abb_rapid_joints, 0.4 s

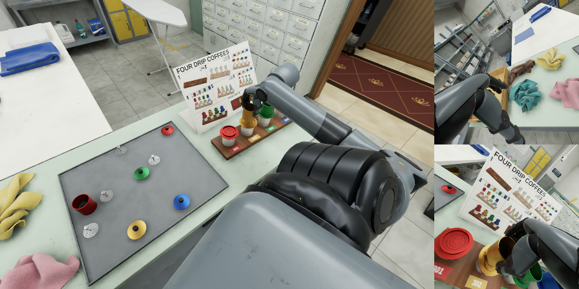R joints -35 49 34 114 50 -61 17, 362 -618 152, 0 0 -100, 90 -43 0, 45, tips 17 17 123, 27 80 124, 6 77 124, -14 43 56. L joints -13 64 41 131 67 -94 28, 429 466 364, 0 0 -100, -98 -19 0, 96, tips 17 13 122, 29 -106 123, 6 -107 125, -18 -107 121. Torso joints 770. Base. Head -52 50. Camera 97 -60 660, 39 -50 -77, -79 -62 0
T_ROB_R: MoveAbsJ [-35.3,49.2,33.6,114.5,49.8,-61.4,17.4], vmax, fine, tool0;
T_ROB_R: g_MoveTo 45.4;
T_ROB_R: Set_thumb [16.8,16.8,123.5];
T_ROB_R: Set_index [26.6,80.3,124.5];
T_ROB_R: Set_middle [5.6,77.1,124.4];
T_ROB_R: Set_ring [-13.6,42.8,56.2];
T_ROB_L: MoveAbsJ [-13.1,64.1,40.5,130.9,66.7,-93.8,27.7], vmax, fine, tool0;
T_ROB_L: g_MoveTo 96.0;
T_ROB_L: Set_thumb [16.9,12.7,121.9];
T_ROB_L: Set_index [29.1,-106.0,123.5];
T_ROB_L: Set_middle [5.6,-106.9,124.6];
T_ROB_L: Set_ring [-18.0,-107.0,121.0];
Set_torso [769.7];
Set_base [0.0,0.0,0.0];
Set_head [-51.9,50.5];

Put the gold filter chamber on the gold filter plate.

T_ROB_R: MoveAbsJ [-35.2,48.1,32.2,113.2,48.8,-59.5,16.5], vmax, fine, tool0;
T_ROB_R: g_MoveTo 30.9;
T_ROB_R: Set_thumb [17.4,29.7,121.5];
T_ROB_R: Set_index [25.6,73.1,123.8];
T_ROB_R: Set_middle [5.6,71.4,122.9];
T_ROB_R: Set_ring [-13.3,42.0,56.5];
T_ROB_L: MoveAbsJ [-13.1,64.1,40.6,130.9,66.7,-93.8,27.7], vmax, fine, tool0;
